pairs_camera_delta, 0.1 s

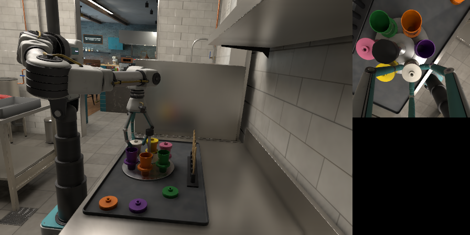R -176 111 933, -7 96 26, -100 -8 3, 50, tips 0 -30 198, 27 17 199, -27 18 199. Base. Camera 462, 6 -96 -26

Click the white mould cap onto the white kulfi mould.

position x=+0 y=+0 z=+0 rotation rx=+0.1 ry=-0.4 rz=-0.1 grip=+1 thumb thumb_x=+0 thumb_y=-1 thumb_z=+0 index index_x=+1 index_y=+0 index_z=+0 middle middle_x=-1 middle_y=+0 middle_z=+0
